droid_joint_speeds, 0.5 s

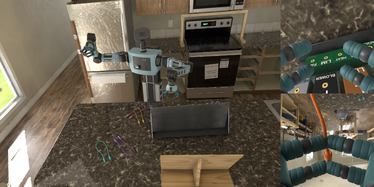R joints 79 68 -17 104 -95 99 104, 478 -362 486, 79 22 -58, -27 96 0, 0, tips 19 -4 108, 19 5 108, -19 4 105, -19 -6 105. L joints 102 69 -87 82 93 -105 -67, 486 437 220, -1 -1 -100, -15 99 -1, 35, tips 19 26 110, 19 -26 110, -19 -26 111, -19 25 110. Torso joints 764. Base. Camera 1768 863 1146, -74 -41 -54, -43 90 -8

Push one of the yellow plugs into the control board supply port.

[0.00, 0.00, 0.00, 0.00, 0.00, 0.00, 0.00, 1.00, 0.000, 0.000, 0.000, 0.000, 0.000, 0.000, 0.000, 0.000, 0.000, 0.000, 0.000, 0.000, 0.00, 0.00, 0.00, 0.00, 0.00, 0.00, 0.00, 0.69, 0.000, 0.000, 0.000, 0.000, 0.000, 0.000, 0.000, 0.000, 0.000, 0.000, 0.000, 0.000, 0.000, 0.000, 0.001, 0.001]
